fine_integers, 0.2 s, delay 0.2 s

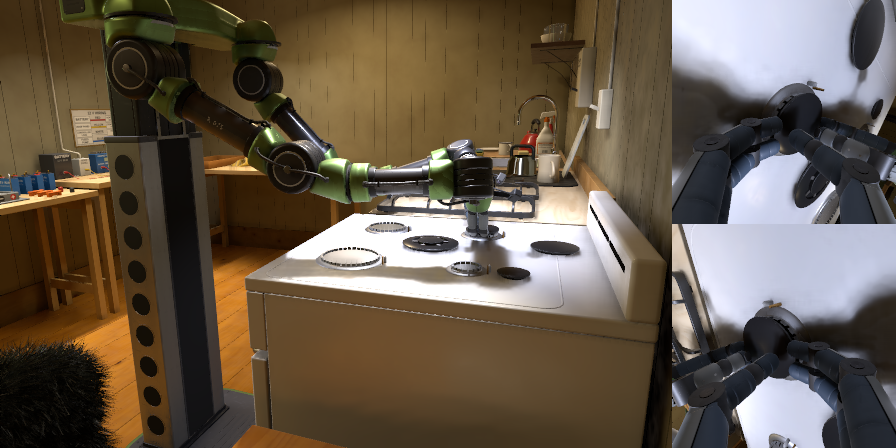R 735 71 945, -1 61 -79, 0 -79 -61, 8, tips 0 -13 145, 12 12 146, -12 12 146. L 722 143 946, 22 -57 -79, 28 -74 61, 6, tips 0 13 145, 12 -10 145, -12 -10 146. Base. Camera 850 -1048 1205, -38 90 -22, 92 38 -3
73467,7138,94471,-24887,-75,95,776,0,-1332,14532,1152,1156,14574,-1151,1152,14628,72197,14305,94625,24519,4506,1582,643,0,1328,14528,1152,-1001,14532,-1152,-1050,14579,0,0,0

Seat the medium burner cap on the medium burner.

73020,7496,94208,-24800,-140,174,0,0,-1354,14540,1151,464,14414,-1151,751,14428,71950,13559,94215,24439,4482,1543,299,0,1275,14519,1152,-657,14535,-1152,-725,14542,29,4,1
